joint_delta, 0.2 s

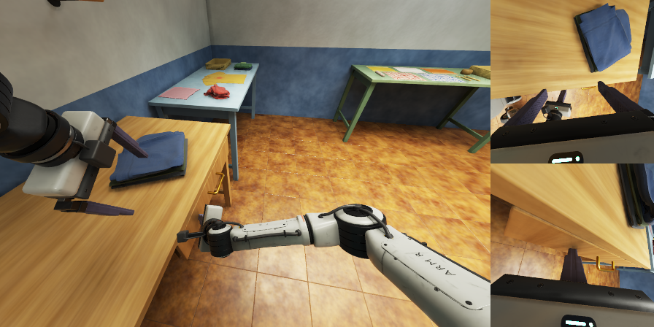R joints 58 2 -102 85 10 -55 21, 482 166 711, 61 43 -67, 77 -14 62, 0. L joints 132 68 -112 135 90 -81 -24, 409 258 1002, 42 0 -91, 91 0 42, 128. Torso joints 311. Base. Head 0 42. Camera 153 -1 1286, 74 0 -67, 0 -100 0

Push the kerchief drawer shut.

R498490503487497511500500 L500501500500500500498500 B500500500
